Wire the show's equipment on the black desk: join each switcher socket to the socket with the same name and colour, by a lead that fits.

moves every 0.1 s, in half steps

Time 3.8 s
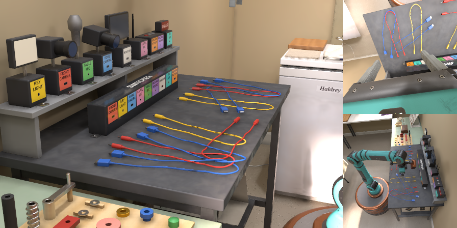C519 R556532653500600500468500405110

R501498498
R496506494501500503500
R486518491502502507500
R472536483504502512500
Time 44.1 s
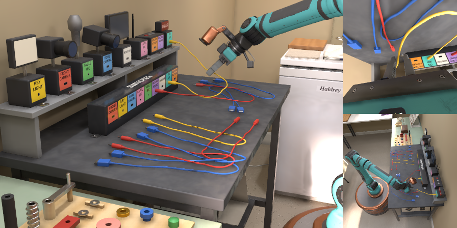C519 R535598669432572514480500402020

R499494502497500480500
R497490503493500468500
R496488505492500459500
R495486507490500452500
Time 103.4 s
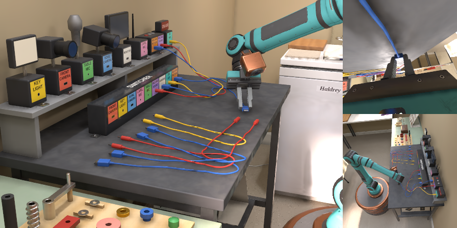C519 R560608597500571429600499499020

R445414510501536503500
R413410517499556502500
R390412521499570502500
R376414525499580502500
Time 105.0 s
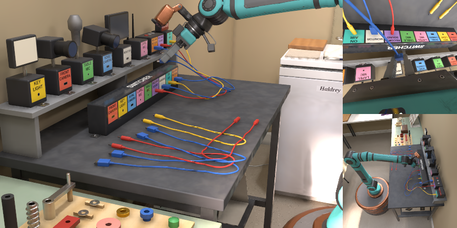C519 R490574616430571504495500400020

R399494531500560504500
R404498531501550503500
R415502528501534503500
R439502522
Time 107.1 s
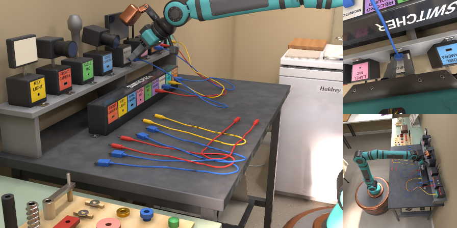C519 R466574624433570526463500407020

R490498503
R490500503
R490500505500500500500
R487500506
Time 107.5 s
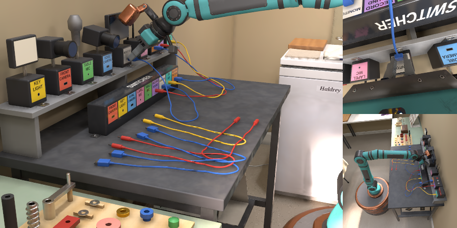C519 R465574625434571526463500407020

R485500505
R485502505
R483502506
hold
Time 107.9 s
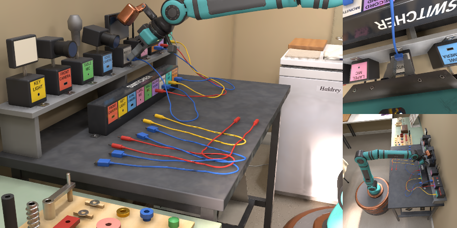C519 R465574625435571526463500407020

hold
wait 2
R497500501
R503500499
R505498498
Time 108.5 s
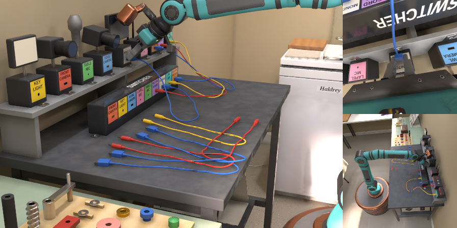C519 R464574625434571526463500407020

hold
hold
hold
R503498499500500500510
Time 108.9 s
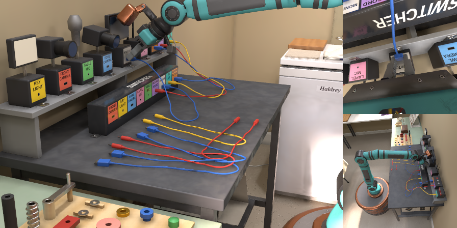C519 R464574625434570526463500407020

hold
R503498499
hold
R508488496
R517472495
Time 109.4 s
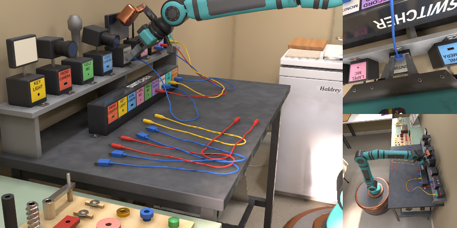C519 R465574625434570526463500407030

R530450483500502500500
R545432470500506500500
R552436445500508500508
R554458416500512500500
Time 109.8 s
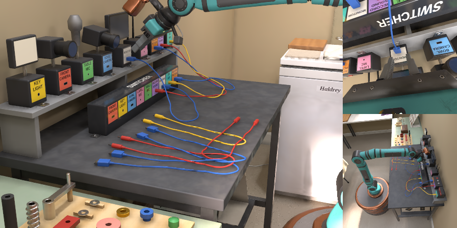C519 R471564619434570528461500408038

R547492394501514498500
R538524380499516497500
R531544375499516497500
R527554374498516499500
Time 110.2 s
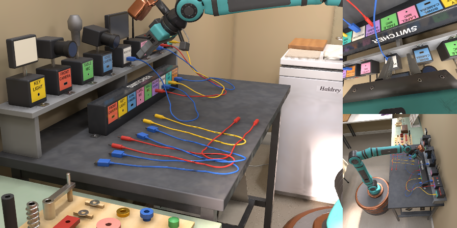C519 R477568601438571534453500412038

R527558374500516500500
R527558374498516499500
R527558374499516497500
R527558374498516499500
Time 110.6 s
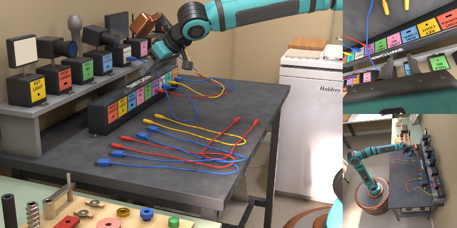C519 R481578581442571539445500417038

R527558374498518499500
R527560374498518499500
R525560379499516497500
R524566389499514497500
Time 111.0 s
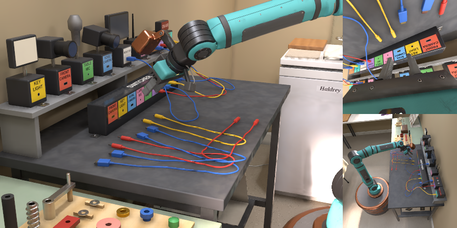C519 R485587561446571544437500422038

R518566415499510497500
R514562445
R507546475
R503528491
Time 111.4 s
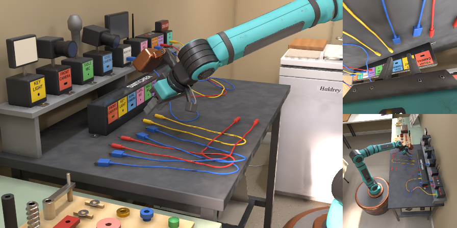C519 R486597552448572546434501425038

hold
hold
R504498501
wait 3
R503496503
hold
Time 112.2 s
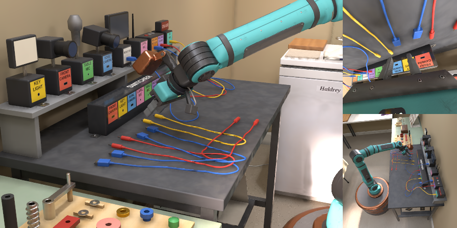C519 R486598551448572546435501424038

hold
hold
hold
R503514503499502502500
R503530503
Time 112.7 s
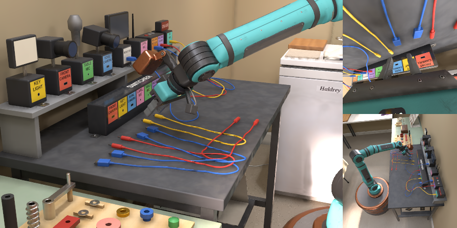C519 R487598552448572546434500425038

R500548504
R501556503
R501552503
R504544501
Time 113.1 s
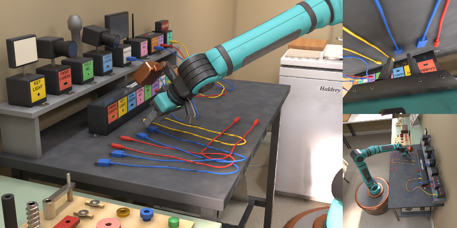C519 R486607552448572546434500425038

R502526501
R502514501
hold
R502498501500502500462
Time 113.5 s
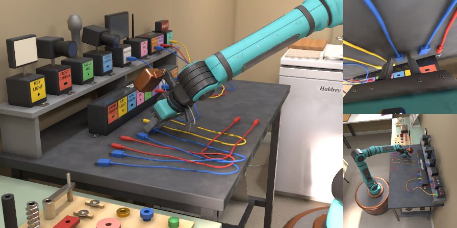C519 R486610552448572546434500425038

hold
R502496501
R502498501500500500500
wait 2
R502478501500498500500
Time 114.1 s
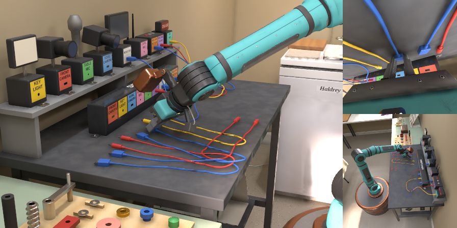C519 R486610552448572546433500425020

R497458497500494500500
R476440483500478500500
R454436468501460503500
R427450460501448503500
